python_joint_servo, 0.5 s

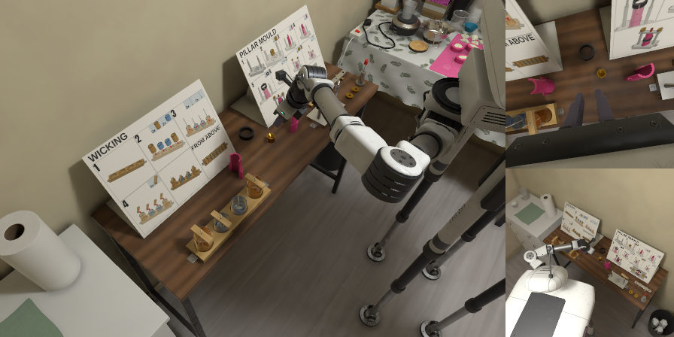R joints -70 108 84 130 88 65 -43, 682 -14 167, 36 -14 -92, -36 -93 0, 22. Torso joints 630. Base. Camera 528 782 961, 18 -58 -79, -96 -30 0
arm.servo_j([-1.223, 1.891, 1.469, 2.263, 1.530, 1.140, -0.745])
arm.gripper.move(0.022)
torso.move(0.630)
base.move(0.000, 0.000, 0.000)

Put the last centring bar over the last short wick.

arm.servo_j([-0.811, 1.880, 1.460, 2.178, 1.440, 1.369, -1.033])
